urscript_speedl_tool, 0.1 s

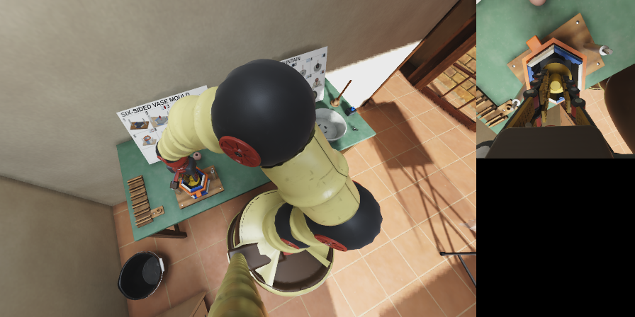R -202 759 253, 0 100 1, 99 0 -10, 21. Camera 903, 0 91 42, 100 0 0

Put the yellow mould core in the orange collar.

speedl(in_tool([0.000, 0.000, 0.000, 0.00, 0.00, 0.00]), a=5)
rq_move(178)
